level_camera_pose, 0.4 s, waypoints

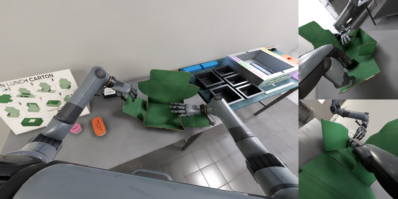R 207 647 370, -57 82 10, -82 -57 7, 27, tips 59 103 74, 33 140 100, 6 153 101, -22 145 96. L -123 516 407, 15 99 4, -99 15 5, 36, tips 17 -20 124, 26 -72 125, 6 -73 125, -15 -72 121. Base. Head 8 52. Camera 1446, 0 79 62, 100 0 0
R552662342443582510418443507027t500500500i500500500m500500500r500500500 L469629352515599504401515505036t500500500i500500500m500500500r500500500 B500500500 E500500

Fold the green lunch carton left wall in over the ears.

R552665342443582506418443509027t500501500i500503496m500499501r501498503 L491630353506598517400505506020t500489498i500509498m500507499r500503500
